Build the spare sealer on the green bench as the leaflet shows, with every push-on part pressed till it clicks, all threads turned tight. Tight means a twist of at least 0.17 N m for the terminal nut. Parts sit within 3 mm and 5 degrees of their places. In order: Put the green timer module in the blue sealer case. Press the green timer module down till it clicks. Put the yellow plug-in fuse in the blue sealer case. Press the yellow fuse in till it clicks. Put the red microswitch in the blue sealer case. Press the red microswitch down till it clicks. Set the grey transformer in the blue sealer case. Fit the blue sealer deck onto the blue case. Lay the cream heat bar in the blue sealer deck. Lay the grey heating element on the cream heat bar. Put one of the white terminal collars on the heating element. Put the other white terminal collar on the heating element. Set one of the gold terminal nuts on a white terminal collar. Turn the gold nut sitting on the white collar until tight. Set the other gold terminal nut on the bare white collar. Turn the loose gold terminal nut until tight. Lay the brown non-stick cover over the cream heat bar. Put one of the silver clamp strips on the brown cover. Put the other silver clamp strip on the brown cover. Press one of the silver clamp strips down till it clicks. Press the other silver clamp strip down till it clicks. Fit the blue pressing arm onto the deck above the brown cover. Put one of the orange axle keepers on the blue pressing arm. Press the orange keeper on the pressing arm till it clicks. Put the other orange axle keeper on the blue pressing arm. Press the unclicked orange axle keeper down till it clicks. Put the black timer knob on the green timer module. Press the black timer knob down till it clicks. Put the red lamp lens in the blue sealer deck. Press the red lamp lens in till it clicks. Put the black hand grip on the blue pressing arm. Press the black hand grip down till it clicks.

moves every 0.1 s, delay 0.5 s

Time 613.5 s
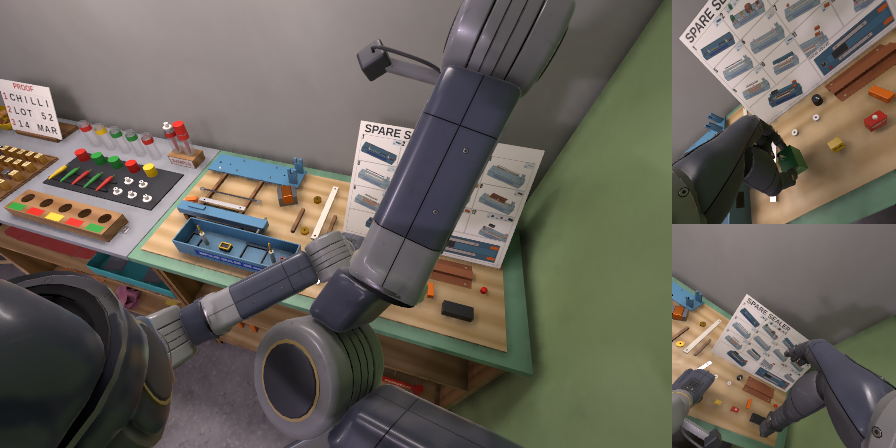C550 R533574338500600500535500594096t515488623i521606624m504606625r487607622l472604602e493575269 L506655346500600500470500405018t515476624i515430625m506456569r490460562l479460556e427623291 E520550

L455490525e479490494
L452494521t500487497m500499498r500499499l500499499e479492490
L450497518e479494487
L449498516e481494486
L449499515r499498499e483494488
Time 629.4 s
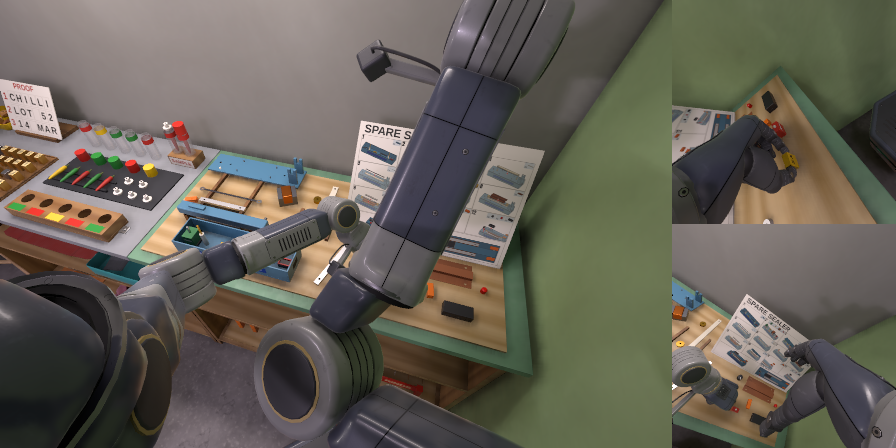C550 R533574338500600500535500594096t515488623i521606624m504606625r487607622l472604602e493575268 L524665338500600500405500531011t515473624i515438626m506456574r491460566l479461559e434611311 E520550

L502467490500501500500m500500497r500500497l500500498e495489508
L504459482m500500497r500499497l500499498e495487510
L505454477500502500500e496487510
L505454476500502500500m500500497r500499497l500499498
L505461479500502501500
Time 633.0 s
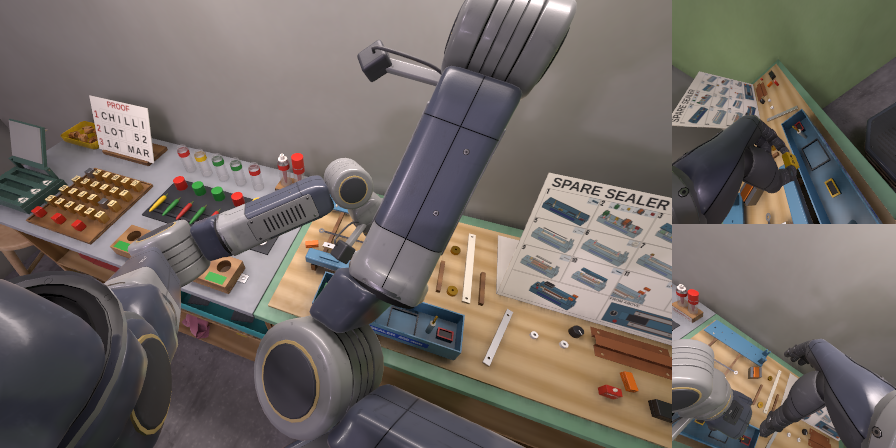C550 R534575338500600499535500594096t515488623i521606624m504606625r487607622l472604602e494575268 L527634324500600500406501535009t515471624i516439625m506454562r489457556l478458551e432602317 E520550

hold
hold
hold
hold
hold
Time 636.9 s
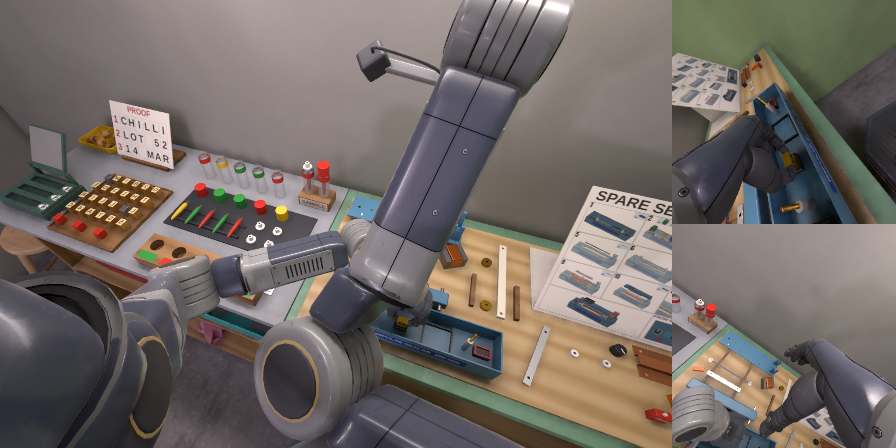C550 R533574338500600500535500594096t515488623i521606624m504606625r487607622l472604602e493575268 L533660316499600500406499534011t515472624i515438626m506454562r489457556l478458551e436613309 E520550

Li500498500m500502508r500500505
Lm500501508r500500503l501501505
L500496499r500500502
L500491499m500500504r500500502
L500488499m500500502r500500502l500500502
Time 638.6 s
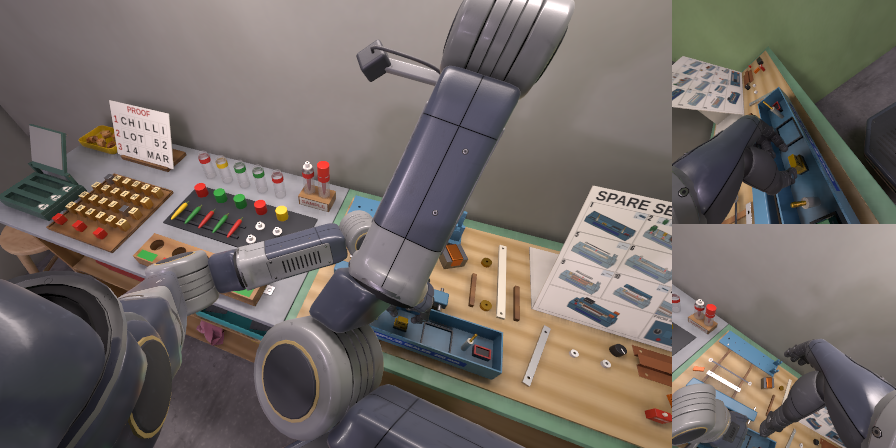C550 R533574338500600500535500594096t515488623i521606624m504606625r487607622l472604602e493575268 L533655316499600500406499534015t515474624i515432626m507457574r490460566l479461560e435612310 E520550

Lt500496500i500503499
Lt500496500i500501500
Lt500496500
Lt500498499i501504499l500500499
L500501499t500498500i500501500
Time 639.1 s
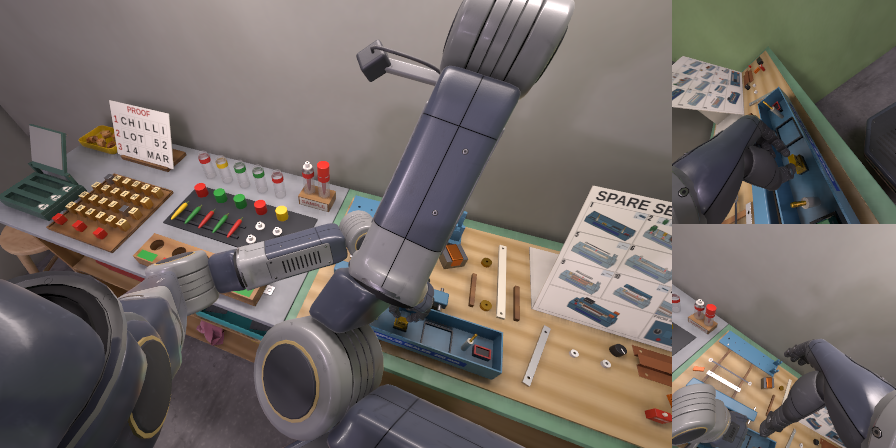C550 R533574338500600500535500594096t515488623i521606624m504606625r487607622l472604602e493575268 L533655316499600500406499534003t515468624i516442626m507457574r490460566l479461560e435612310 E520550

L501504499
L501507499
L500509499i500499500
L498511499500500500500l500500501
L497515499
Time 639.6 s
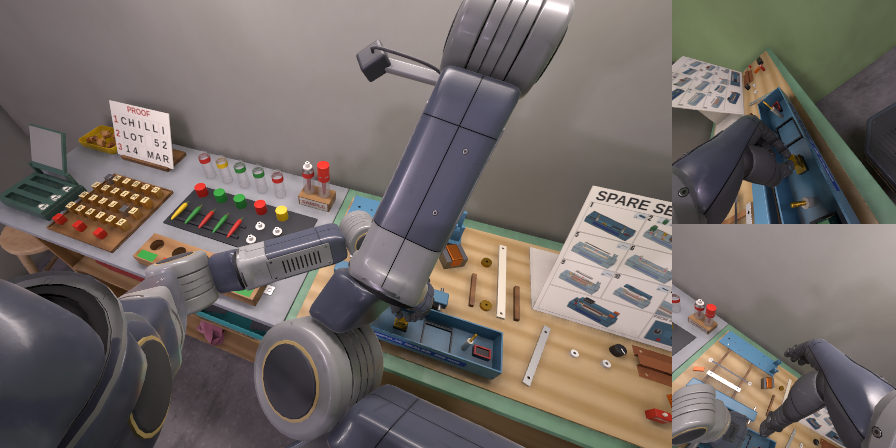C550 R533574338500600500535500594096t515488623i521606624m504606625r487607622l472604602e493575268 L533655316499600500406499534000t515463624i517446625m507457574r490460566l479461560e435612310 E520550

L496519499
L495521499i499496501
L495522500i499495502
R501500501 Lt499497499i499494502
L496517499
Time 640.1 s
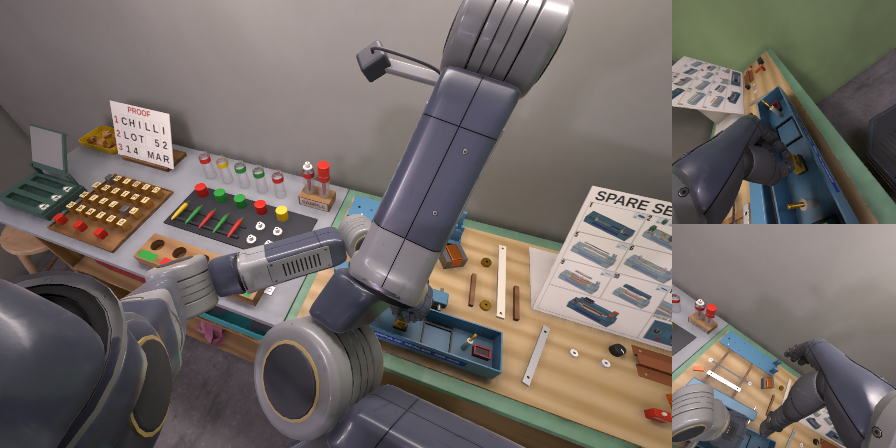C550 R533574338500600500535500594096t515488623i521606624m504606625r487607622l472604602e493575269 L533657316502600500406501534000t515464625i516447625m507457574r490460566l478461559e435613310 E520550

L498509499t500496499i499493502e501498503
L499501498t500496499e501495506
L500495498i499493502
L500492498t500498500i499494502
Lt500501500i500500501
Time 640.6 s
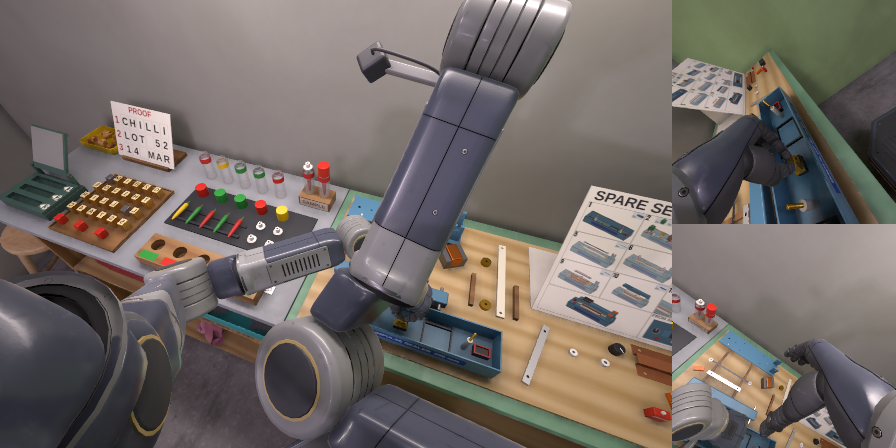C550 R534575339500600500535500594096t515488623i521606624m504606625r487607622l472604602e494576270 L534658317503600500406503534000t515464625i517447624m507457574r490460566l478461560e435614310 E520550

L500497498i500503499
Li501504499
hold
Li500501500 E492502
E469506
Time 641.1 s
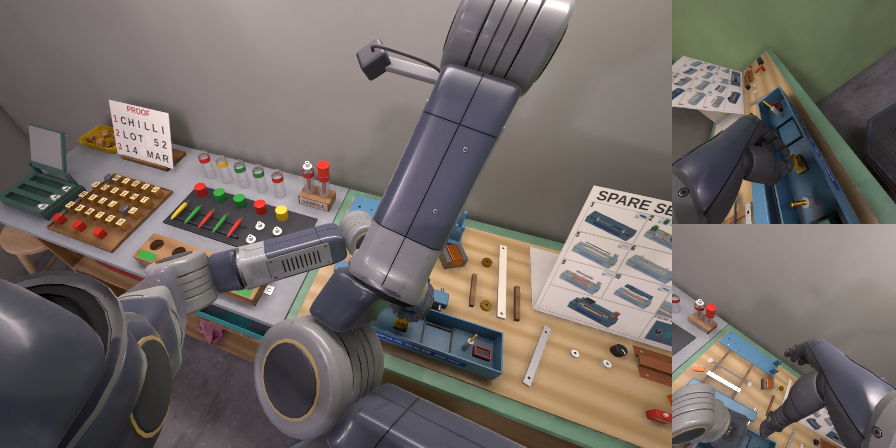C550 R533574338500600499535501594096t515488623i521606624m504606625r487607622l472604602e493575268 L533655316500600500406500534000t515460624i515440627m507457574r490460566l478461560e435612310 E520550

E437513
E404519
E380524
E370526
E376525
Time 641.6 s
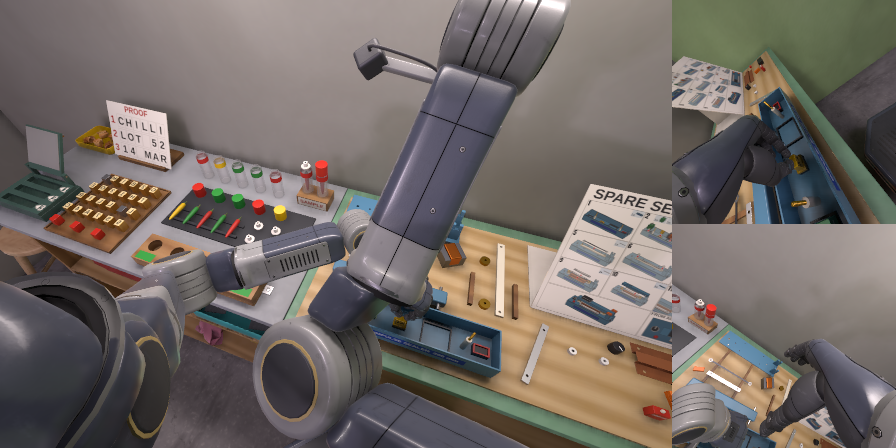C551 R531574339500600500533500594096t515488623i521606624m504606625r487607622l472604602e492575268 L531655316500600500405500533000t515462624i516444626m507457574r490460566l478461560e433611310 E519550

E398520
E433513
hold
hold
hold
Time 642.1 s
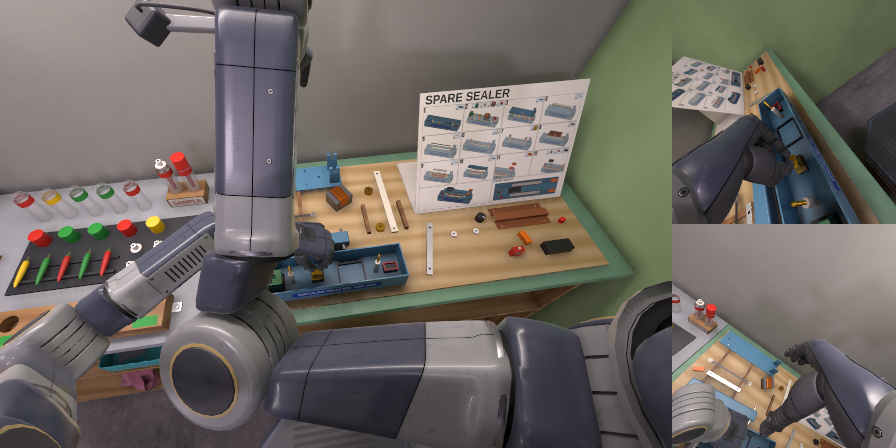C557 R468572343500600500478500598096t515488623i521606624m504606625r487607622l472604602e472573262 L480653323500600500403500478000t515462624i516444626m507457574r490460566l478461560e401609266 E487557

hold
hold
hold
hold
Rm500497500
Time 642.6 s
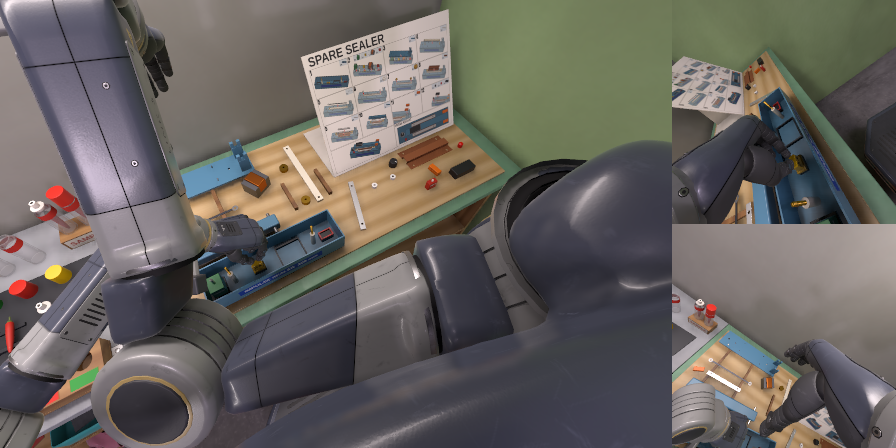C560 R436571330500600500451500587096t515488623i521606624m504606625r487607622l472604602e464572255 L453652315500600500413500450000t515462624i516444626m507457574r490460566l478461560e395608237 E470560

Ri498500500m500480498r500487501l500497502
Ri496500500m501453483r500460494l502476507
Ri495500500m502443459r502439468l506444494
Rm502459454r503448451l507438465
Ri498500500m501483466r502474452l505460454
Rm501497485r501494473l502489463
Rl500500487
Rt500501500i499498500r500500497l500501494
R511506503t500510501i499490501 L500491498
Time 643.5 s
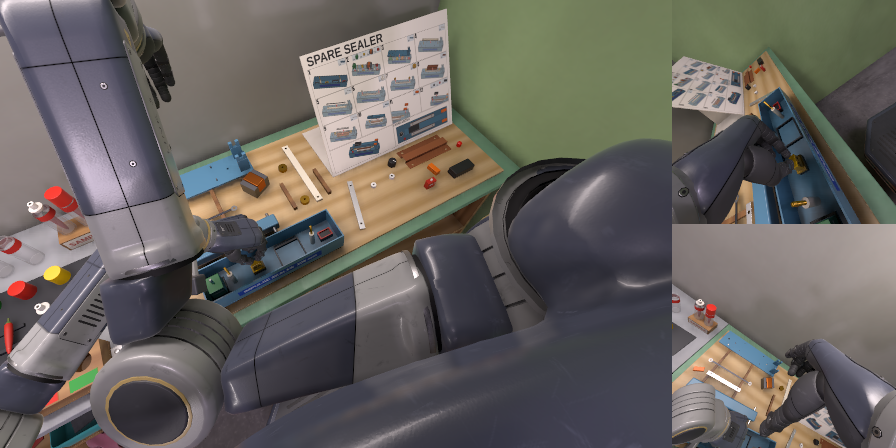C560 R436571330500600500450500587080t515488623i518606624m505560609r487566615l474578609e464572254 L453652315500600500414500450000t515462624i516444626m507457574r490460566l478461560e395608237 E470560

R523514507t500512501i500489501 L499480496
R534522512t500515501i500485501 L494471490
R541526514t500513500i500486500 L487467483
R544528515t500513500i500487500e504517507 L482472475
R544528515t500513500i500488500e504516509 L478480469e489496469
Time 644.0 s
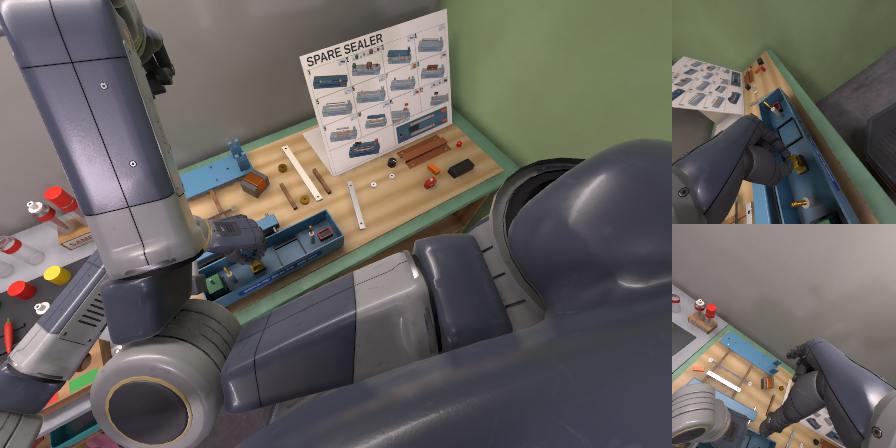C560 R436571330500600500450500587071t515488623i515605624m506544575r490540567l478538562e464572254 L453652315500600500414500450000t515462624i516444626m507457574r490460566l478461560e395608237 E470560

R544528515t500513500i500488500e504516512 L475490467e492498463
R544529515t500510500i500488500 L475497467500499500500e497501460
R543529515t500509500i500495500 L479503471
R544528516t500508500i500495500 L485505478
R544529516t500505499i501492499m500500499r500500499 L492505487
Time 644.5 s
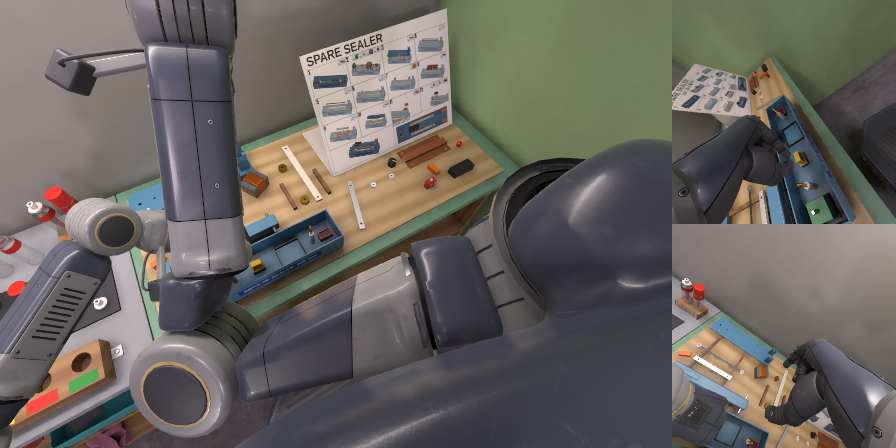C560 R454583336500600500450500587041t515508624i515583625m506544575r490540566l478539560e466581257 L447638308500600500414500450000t515462624i516444626m507457574r490460566l478461560e390605231 E470560

R544529516t500499500i500499500m499500500r501500500e506513522
R544529516t500506499i500493499e507511524
R543529515t502524493i503479493m500500498r500500498l501501498e509512526
R543528515t500500501i499500500m501500500r499500500l501500500
R544528515t500495501i499507501
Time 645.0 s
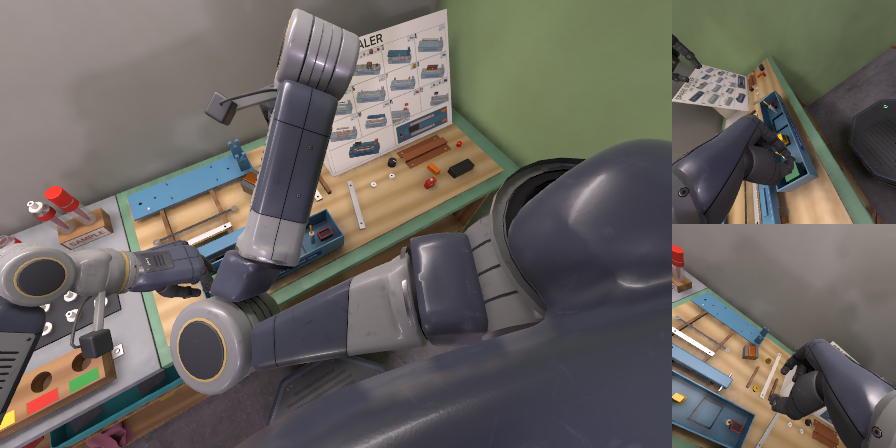C560 R477599345500600500450500587019t515523624i515571625m506544574r490540566l478539560e469589266 L435636292500600501414501449000t515462624i516444626m507457574r490460566l478461560e389606211 E470560

R544528515t499487503i498514504m500500501r500500501l500500501
R543529515e517511529
R543529515e519510529
R543528515e522510529
R543528515e524510527
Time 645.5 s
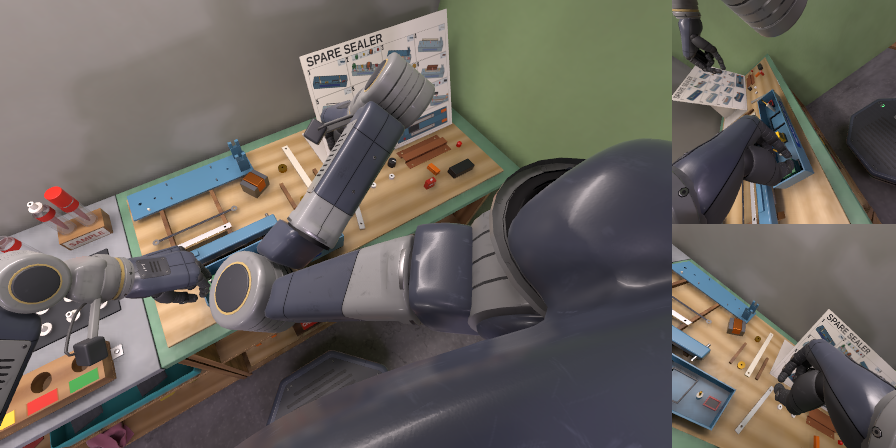C560 R500615354500600500450500587000t516539621i517553622m506544573r490540565l479539558e474596280 L434637291500600500414500449000t515462624i516444626m507457574r490460566l478461560e389606209 E470560

R543529515e526510526
R543529515e528509525
R543528515501501500500e529507524 L500499499
R543528515e531505523
R542528514e533505522
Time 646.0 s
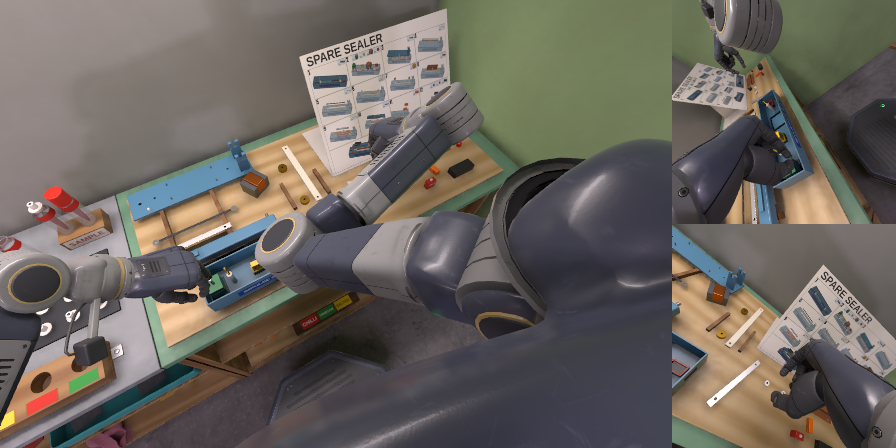C560 R524631362500600499450500587014t515526624i515567626m506544574r490540566l479539559e484603297 L434637291500600500414500449000t515462624i516444626m507457574r490460566l478461560e389606209 E470560

R537524512e530503518
R529519510e524501514
R518511505
hold
R500499499
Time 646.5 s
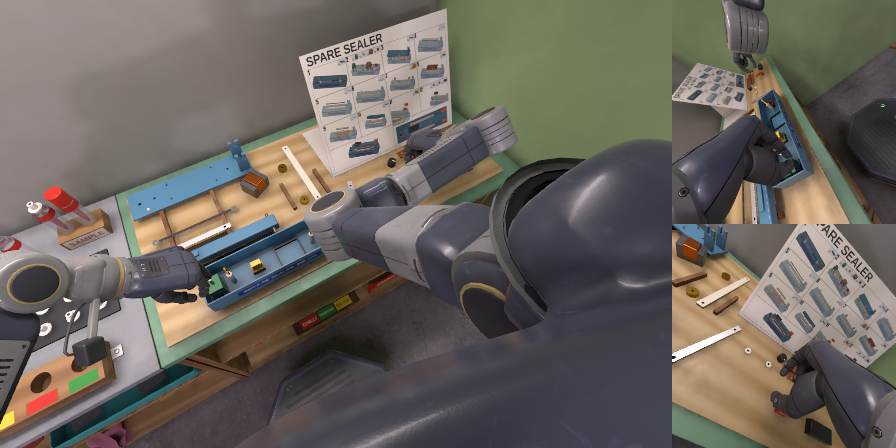C560 R547648371500600500451500587014t515526624i515567626m506544574r490540566l479539559e501607311 L434637291500600500414500449000t515462624i516444626m507457574r490460566l478461560e389606209 E470560

hold
hold
hold
hold
L500500499
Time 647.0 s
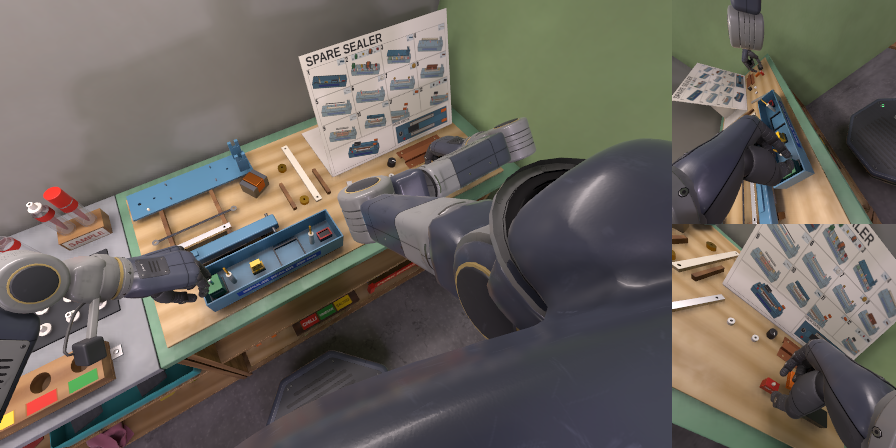C560 R560656375499600500451500587014t515526624i515567626m506544574r490540566l479539559e511608317 L434637291500600500414500449000t515462624i516444626m507457574r490460566l478461560e389606209 E470560

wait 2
R499507499 L500500499
R499514499
R499514499
R499510499
R500505499
hold
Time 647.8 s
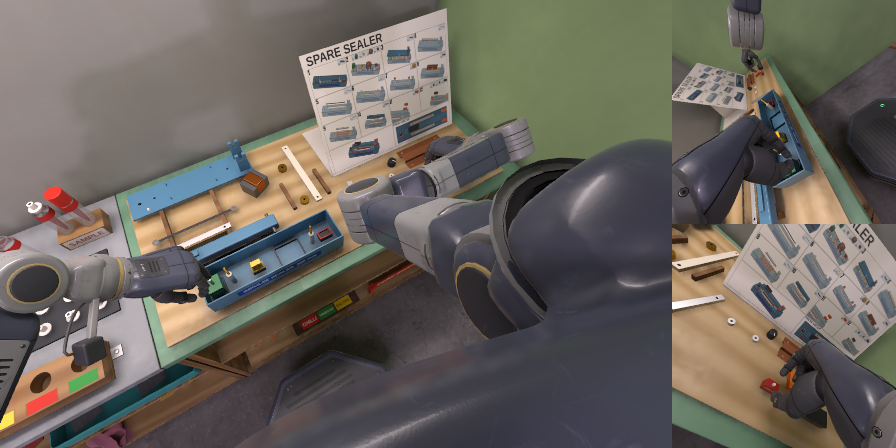C560 R560656375500600500451500587014t515526624i515567626m506544574r490540566l479539559e511608317 L434637291500600500414500449000t515462624i516444626m507457574r490460566l478461560e389606209 E470560

hold
Rt500504500i500495500
Rt500505500i500494500
Ri500494500
Rt500504500i501494500
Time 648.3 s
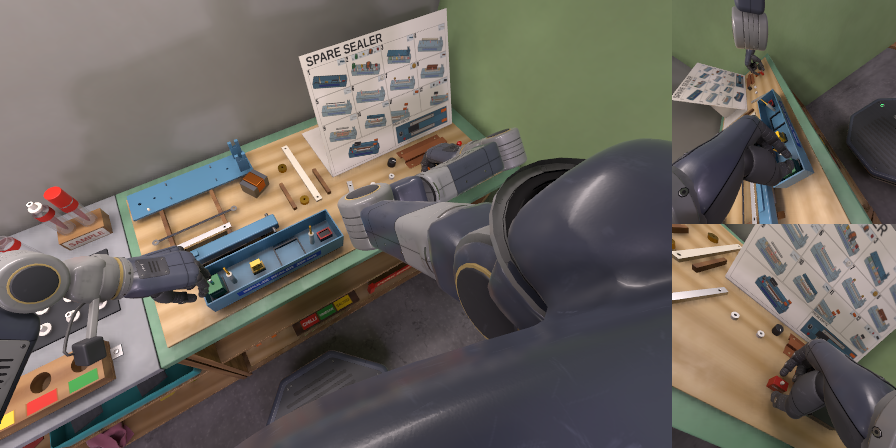C560 R560662375500600500451500587014t515526624i515567626m506544574r490540566l479539559e511610315 L434637291500600500414500449000t515462624i516444626m507457574r490460566l478461560e389606209 E470560

Rt500503500i501494500
Rt500503500i501494500
Rt500499500i500498499
Rt500505499i500494498
Rt501511497i502489496m500500497r500500497l500500497
Rt501516495i502486495l501500497
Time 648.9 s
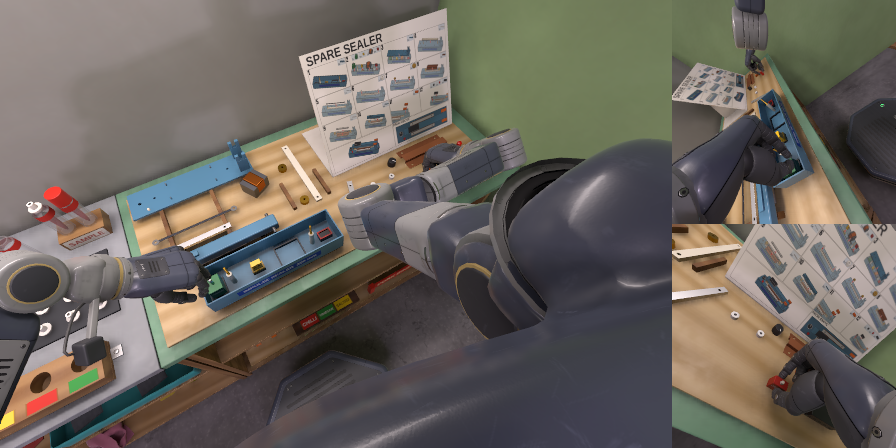C560 R560662375500600500451500587006t515531624i516561626m506544574r490540566l479539559e511610315 L434637291500600500414500449000t515462624i516444626m507457574r490460566l478461560e389606209 E470560

R500498499m500500497r500500497
R500489499i502486495m500500497r500500497l501501498
R500477499m500500497r500500497l501500498
R500465499m500500497l500500498e496488510
R497457498t502514496m500500497r500500497l500500498e494486511
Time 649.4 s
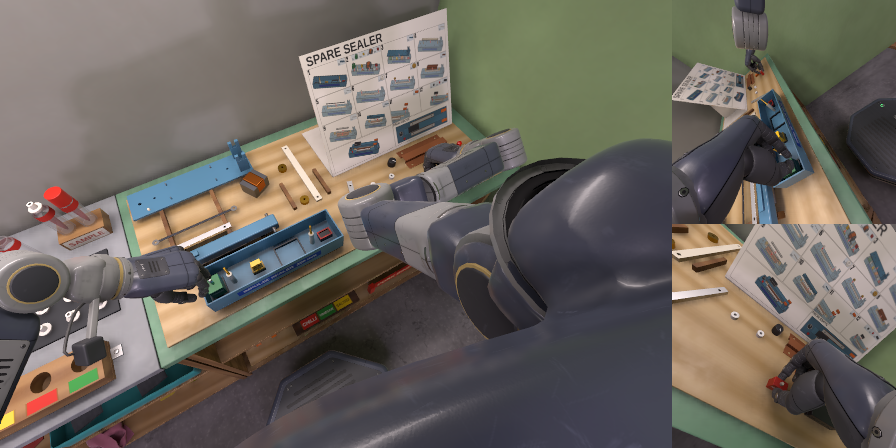C560 R560662375500600500451500587003t515532624i516557626m506544573r490540565l479539559e511610315 L434637291500600500414500449000t515462624i516444626m507457574r490460566l478461560e389606209 E470560

R482464489e483492498
R467477480m500500497r500501497l500501498e471500482
R457489475e466505469
R453496473m500500497l500501498e465506461
R453499472e466504455
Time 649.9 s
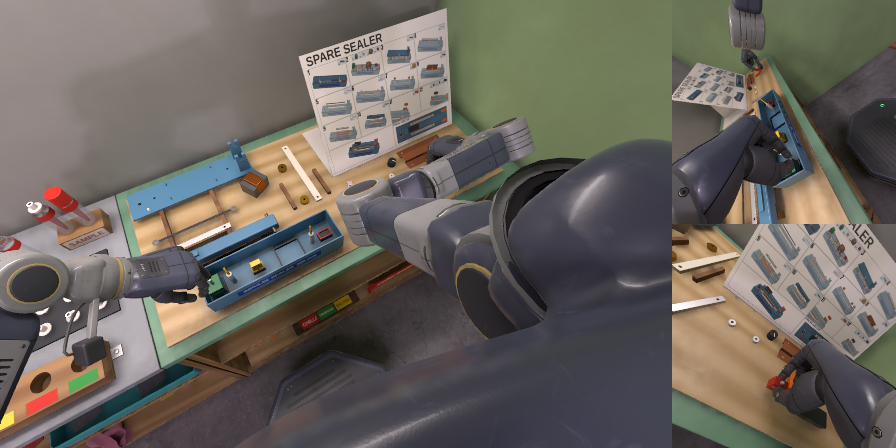C560 R560653375500600500451500587002t515533624i516557626m506544569r490540561l479540555e510607317 L434637291500600500414500449000t515462624i516444626m507457574r490460566l478461560e389606209 E470560

R453500472m500501498r499501499l500501499e468501452
R453500472e470496450
R453500472e472491448
R453500473r500502499e475487446
R452500473e479483444
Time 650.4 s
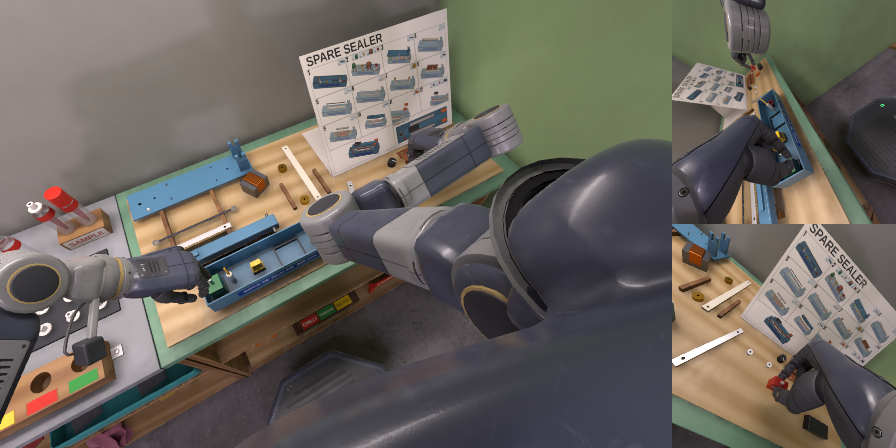C560 R542642365500600501451500587002t515533624i516557626m506544565r490541557l479541552e495607306 L434637291500600500414500449000t515462624i516444626m507457574r490460566l478461560e389606209 E470560

R452500473e483479443
R454501473e488476444
R458508475499499500500e495478449
R465516479e501484458
R480524488e505496475
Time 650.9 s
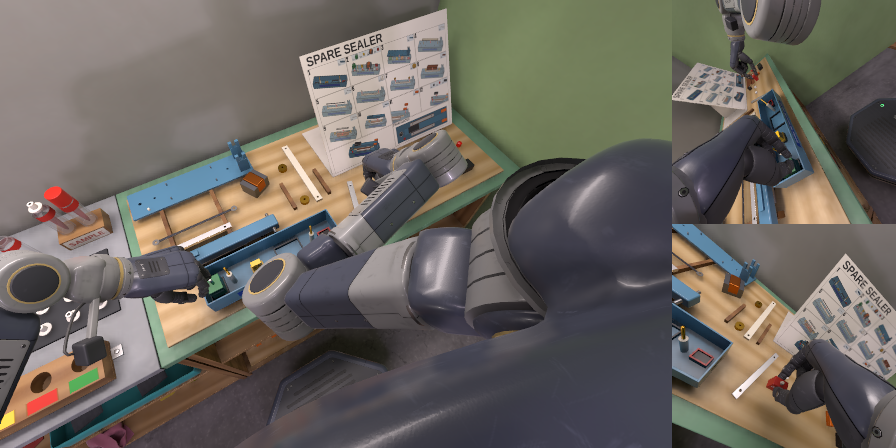C560 R516642351500600501451499587002t515533624i516557626m506545563r490542556l478542551e479604277 L434637291500600500414500449000t515462624i516444626m507457574r490460566l478461560e389606209 E470560

R494527496e506505491
R500518500
hold
hold
hold
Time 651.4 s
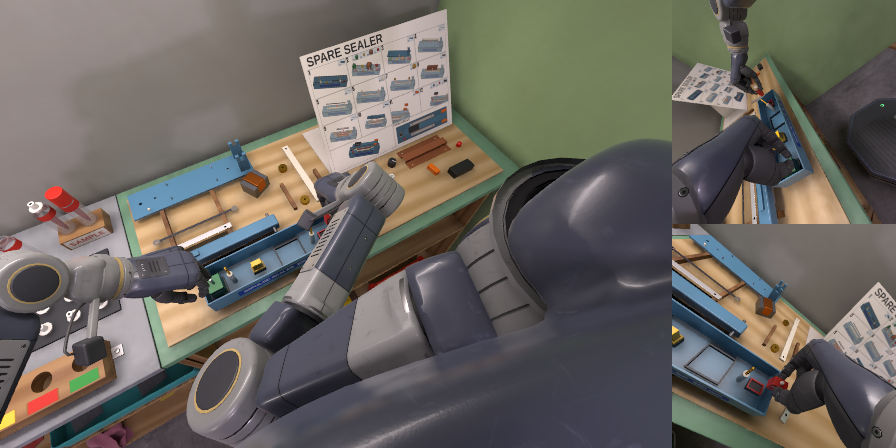C560 R492646337500600500451500587002t515533624i516557626m506545563r490543556l478542551e474593248 L434637291500600500414500449000t515462624i516444626m507457574r490460566l478461560e389606210 E470560

hold
hold
R502499501
hold
hold
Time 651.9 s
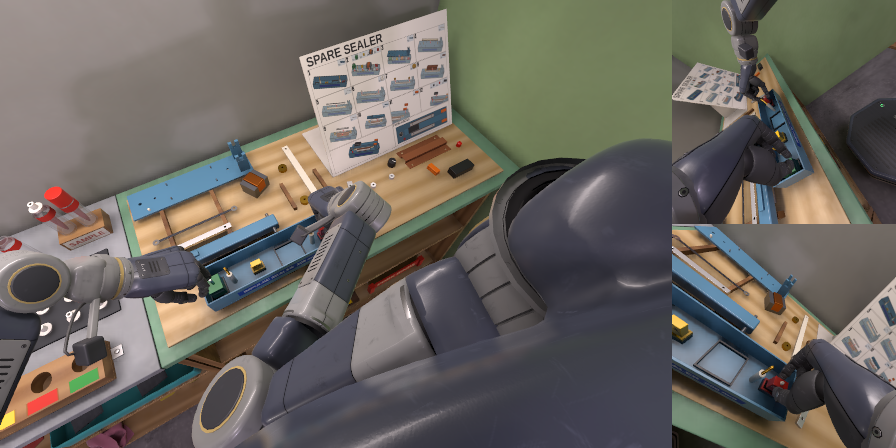C560 R490654336500600499451501587002t515533624i516557626m506545563r490543556l478542551e476595246 L434637291500600500414500449000t515462624i516444626m507457574r490460566l478461560e389606209 E470560

hold
R501504500501503501500
R502508500502505502500
R502508499
R501506499500501501500
hold
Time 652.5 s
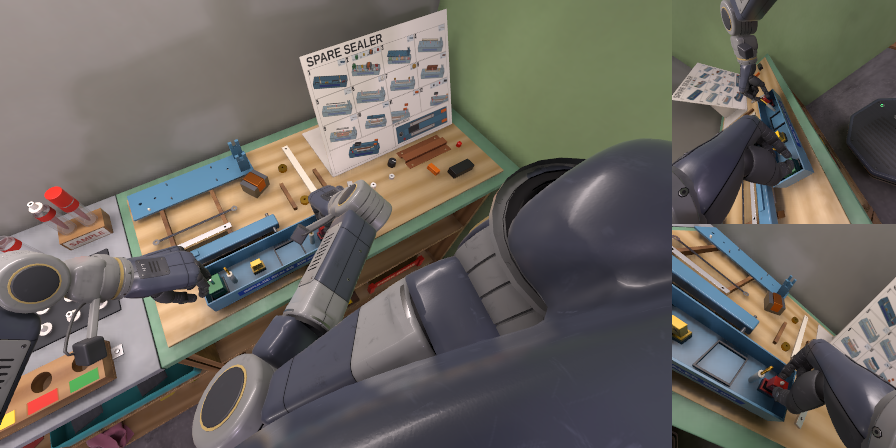C560 R490653337500600500451501587002t515533624i516557626m506545563r490543556l478542551e476595246 L434637291500600500414500449000t515462624i516444626m507457574r490460566l478461560e389606210 E470560

R502501500
hold
hold
R501501500
hold
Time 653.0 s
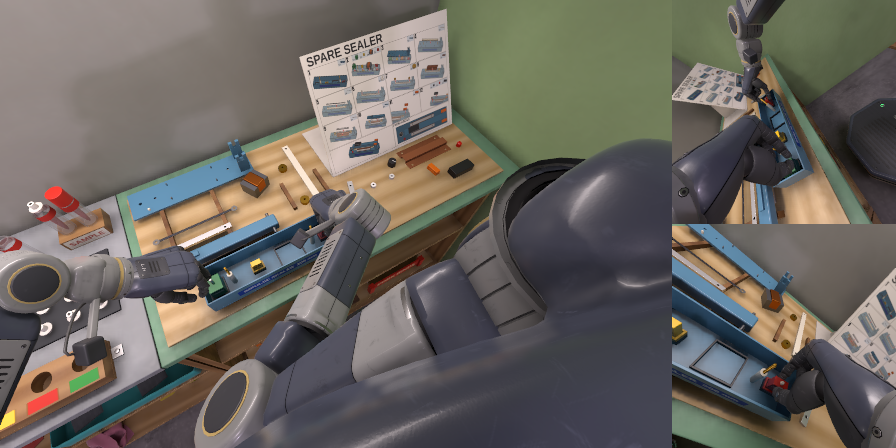C560 R490657337498600501455498589002t515533624i516557626m506545563r490543556l478542551e476595245 L434637291500600500414500449000t515462624i516444626m507457574r490460566l478461560e389606210 E470560

R501501499
hold
hold
R501500500
hold
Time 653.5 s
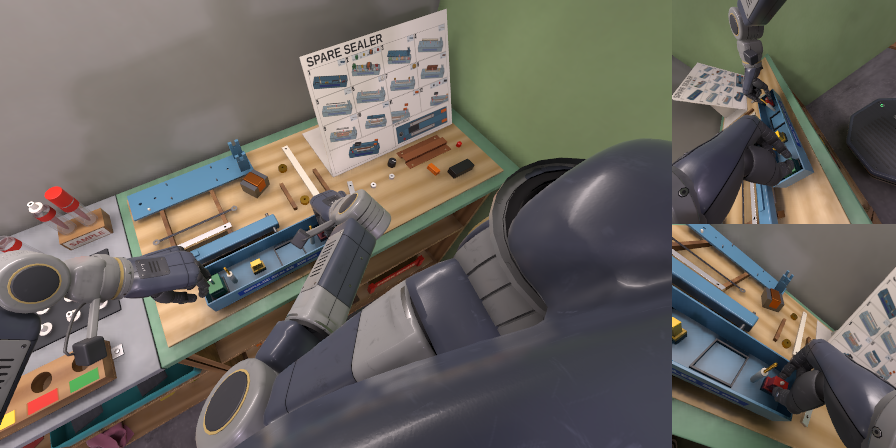C560 R490657337498600501455498589002t515533624i516557626m506545563r490543556l478542551e477596245 L434637291500600500414500449000t515462624i516444626m507457574r490460566l478461560e389606210 E470560

Rt501507498i501493498
Rt500501500i500501500
Rt500498500i500501500
Rt500497500i500503500
Rt500496500i499503500
Ri499503500
Rt500499500i499504500m500500502r500499502l500499501
R501499499t500501500m500501504r500497503l500499503
Rm500500505r500499505l500499503
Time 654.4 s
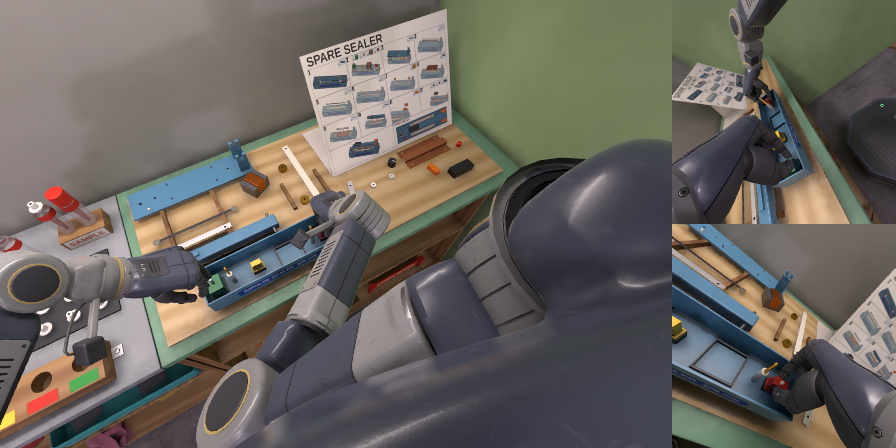C560 R490657337498600501455498589004t515532624i516559626m506545563r490543556l478542551e477596245 L434637291500600500414500449000t515462624i516444626m507457574r490460566l478461560e389606210 E470560

Rm500499508r500499503l501499506
Rr500500502l501499505
Rm500499504r500501504
R501494500m500500502r500500504l500499502
R501484500m500500502
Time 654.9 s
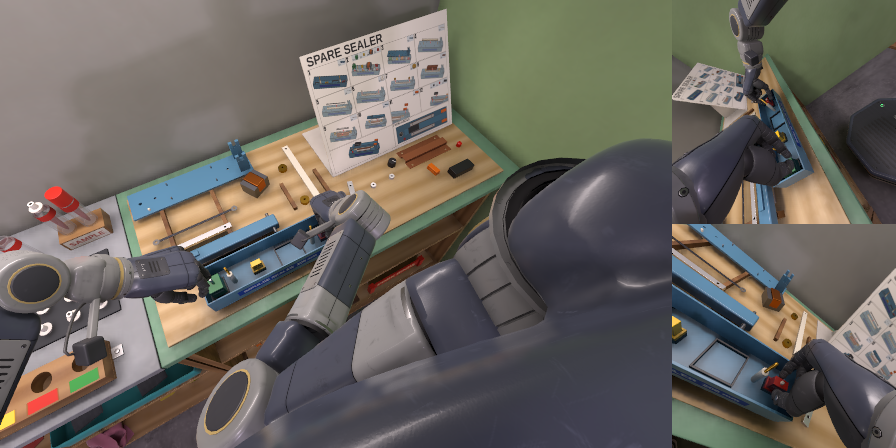C560 R490657337498600501455498589010t515529624i515563626m507545565r490542557l478541552e477596245 L434637291500600500414500449000t515462624i516444626m507457574r490460566l478461560e389606210 E470560

R502479500500495501500l500500501
R502483500499486502500r500499501e502513517
R502489500497478503500r500499501e507524529
R501494501496472504500e513530538
R501498501495470504500r500500501e516530542
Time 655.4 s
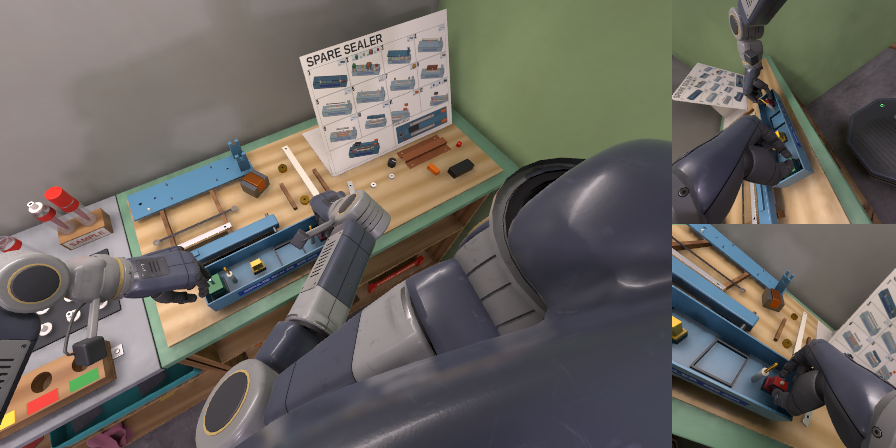C560 R490656337498600501455498589009t515530624i515564626m507544572r490541563l479539558e476595245 L434637291500600500414500449000t515462624i516444626m507457574r490460566l478461560e389606210 E470560

R501500500495470504500
R501502500494470503500
R501503500494469502500
R502503499495473502500e513508533
R501503499496481501500
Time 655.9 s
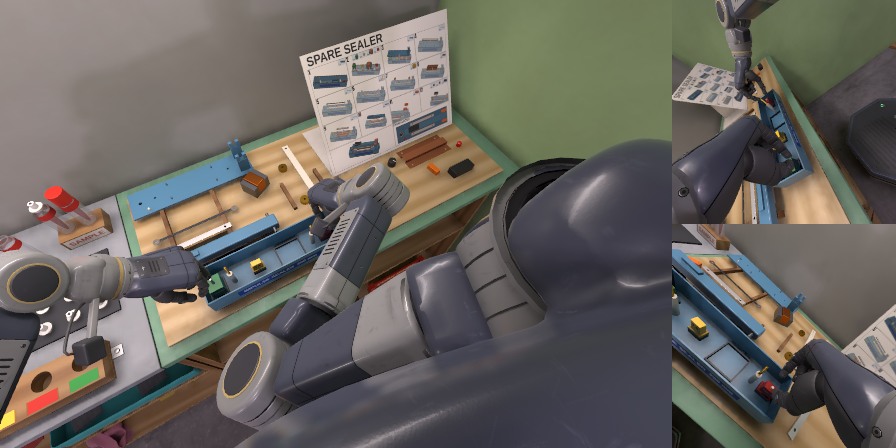C560 R490649337495600497430499572009t515530624i515564626m507544574r490540565l478539559e479603256 L434637291500600500414500449000t515462624i516444626m507457574r490460566l478461560e389606210 E470560

R501503501497486500500e498495519
R501503501498488500500e475472525
R499501499498492501500e472468520
R498499498
hold
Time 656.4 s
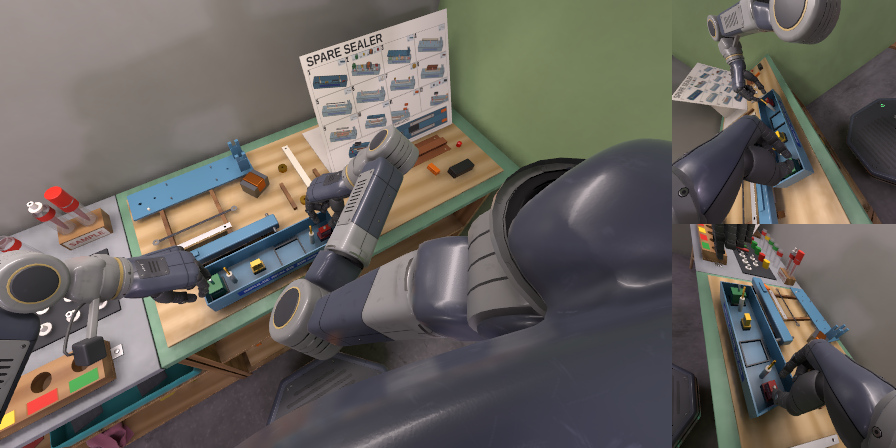C560 R490650336496599483403500524009t515530624i515564626m507544574r490540566l478539559e488614276 L434637291500600500414500449000t515462624i516444626m507457574r490460566l478461560e389606209 E470560

hold
Rt500503500i501494499
Rt500505500i501493499
Ri501494500
Ri500499500
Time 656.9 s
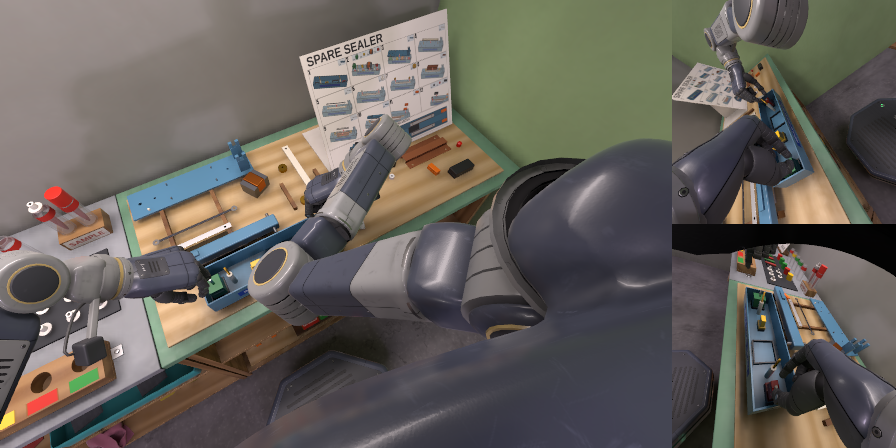C560 R490651336499598479400500505009t515530624i515564626m507544574r490540566l478539559e482605285 L434637291500600500414500449000t515462624i516444626m507457574r490460566l478461560e389606209 E470560

Rt500504499i500496499m500500499r500500499
Rt500502500i500499500m499500500r499500500
Rt501504499i501495499r500500499
R501505499t501508497i502492497m500500498r500500498l501500498
R501510499t500499500i500502500m500500501r500500501l501500500
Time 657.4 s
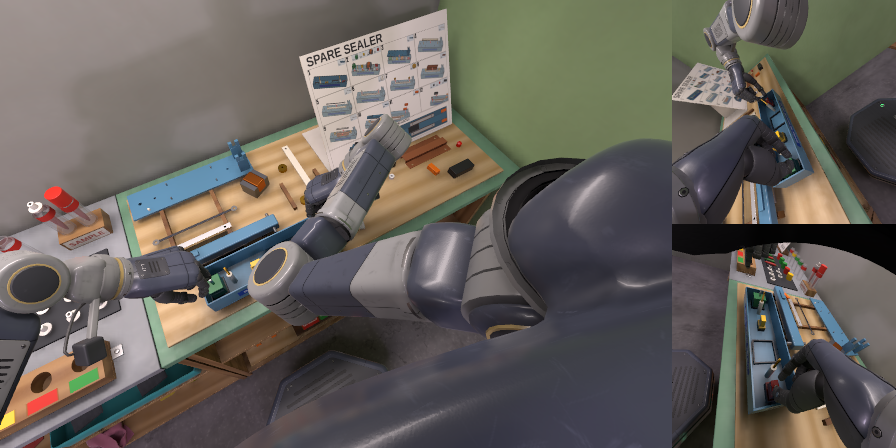C560 R490651337499598479400500506002t515534624i516558625m507544574r490540566l478539559e481605285 L434637291500600500414500449000t515462624i516444626m507457574r490460566l478461560e389606209 E470560

R502511499m500500501r500500501
R502510499
R502509499i499502501e500501500
R503513499t500501500i500499500e501502499
R503516499t501506498i501494498m500500497r500500498l500500498e503504498
R504517499t501511497i502489496r500500497e503505497
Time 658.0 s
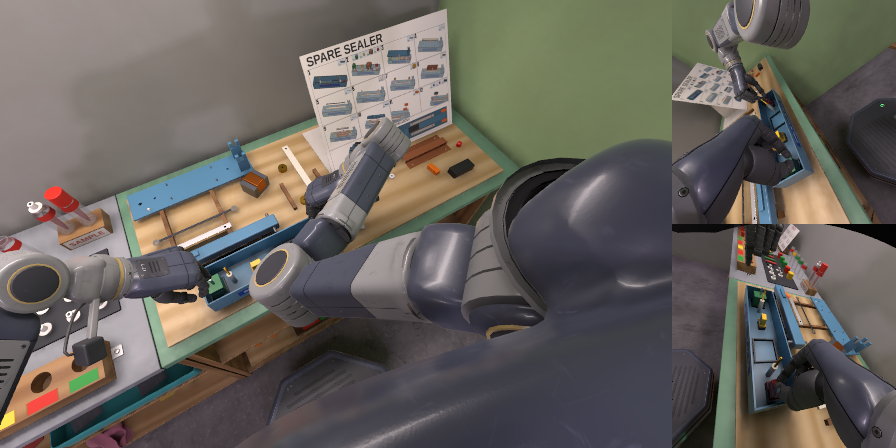C560 R490653336499598479400500506000t516540623i517552624m506544573r490540565l479539558e482606284 L434637291500600500414500449000t515462624i516444626m507457574r490460566l478461560e389606209 E470560

Rm500500497l501500497
Rt501509498i501492497m500500497r500500497
R501510499t500502500i500497499m500500497r500500497l501500498
R500503500m500500497l500500498
R499494500m500500497r500501498
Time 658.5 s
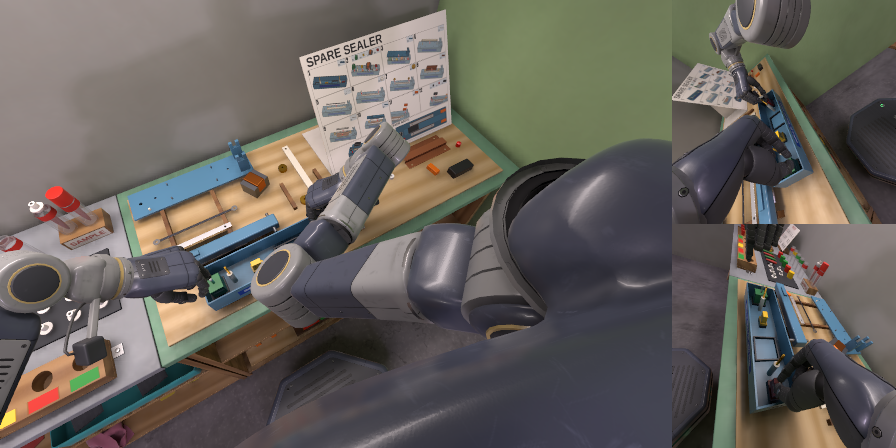C560 R490655337498598480400499506000t516538623i517555625m506544574r490540566l479539559e482606285 L433637292500600501414500449000t515462624i516444626m507457574r490460566l478461560e389606211 E470560

R500487500t500503499l500501499
R501487499t500503499m500500499
Rt499496501i499505502m500499506r500500505l500499505
Rl500499505
hold
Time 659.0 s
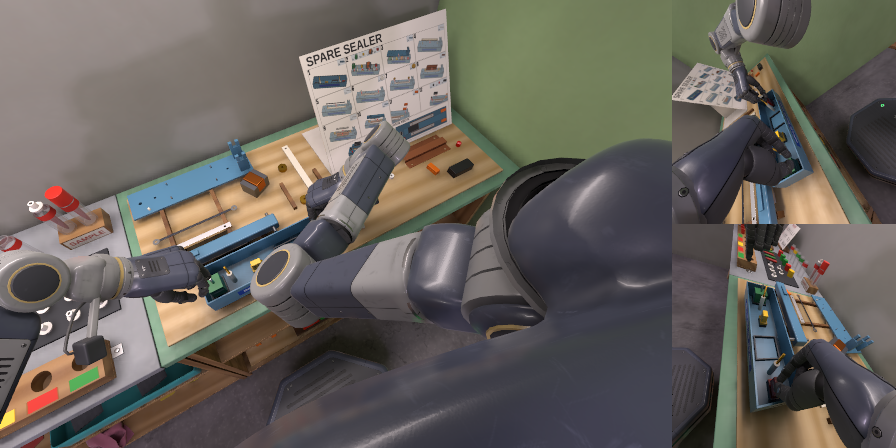C560 R490654337499598479400500506000t516539623i517554624m506544569r490540561l479539555e482606285 L433637291500600500414500449000t515462624i516444626m507457574r490460566l478461560e389606210 E470560

Rm500500502r500500502
hold
R501495502501498500500e496493505
R500487507503494500500e488479514
R498481517505488500500e485469526
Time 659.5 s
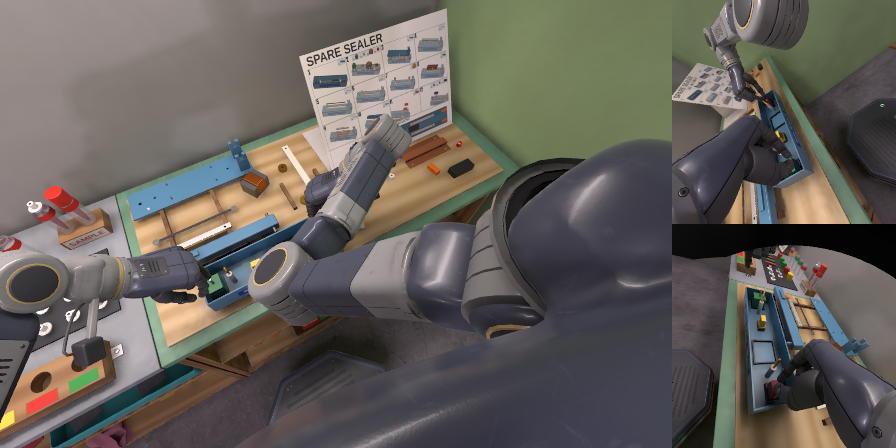C560 R490650337499598479400500506000t515538624i516556625m506543572r490540564l479539558e481605285 L434637291500600500414500449000t515462624i516444626m507457574r490460566l478461560e389606210 E470560

R496481529507480501500e491468535
R495483537509475501500e499471538
R496484539509474502500e505475536
R497485534508477503500e508480532
R498488525507482503500e507486523
